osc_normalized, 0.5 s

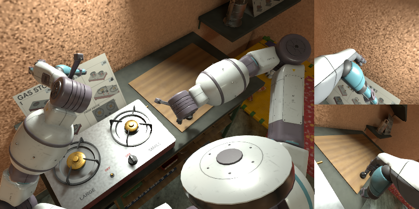R 541 -134 117, 0 1 -100, 58 -81 -1, 57, tips 21 19 153, 30 97 155, 6 97 154. L 737 280 412, 70 -38 -61, -55 -83 -11, 119, tips 21 13 152, 30 -130 154, 6 -130 154. Camera 64 254 1013, 52 -27 -81, -44 -90 2

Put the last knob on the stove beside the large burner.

[0.156, -0.390, -0.272, -0.006, -0.001, -0.124, 0.04, 0.000, 0.000, 0.000, 0.000, 0.000, 0.000, 0.000, 0.000, 0.000, 0.000, 0.000, 0.000, 0.000, 0.000, 0.000, -1.00, 0.000, 0.000, 0.000, 0.000, 0.000, 0.000, 0.000, 0.000, 0.000]
